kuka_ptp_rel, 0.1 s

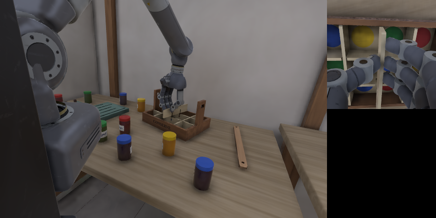R joints 23 39 -19 97 8 58 -113, 529 -320 109, 4 9 -99, 73 68 10, 0, tips 0 -12 175, 30 11 178, 0 11 178, -30 11 178. Torso joints 761. Base. Camera -227 -222 364, 94 -8 -33, -7 -100 5

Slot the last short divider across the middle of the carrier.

PTP_REL {A1 0.09, A2 0.38, A3 0.14, A4 -0.13, A5 0.20, A6 -0.28, A7 0.02}
